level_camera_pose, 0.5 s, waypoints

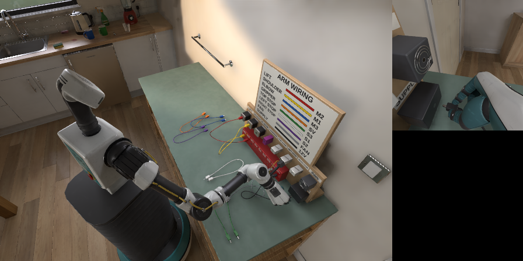R 379 981 466, 55 81 19, 31 1 -95, 2, tips 15 33 125, 16 56 126, 7 45 62, -10 43 55, -22 42 51. Base. Camera 1039, -5 72 69, 100 6 0
R595745366555581519531501405002t500500500i500500500m500500500r500500500l500500500 B500500500

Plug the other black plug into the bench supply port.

R599746369556581517528500404000t502517495i503483494m500500501l501499501
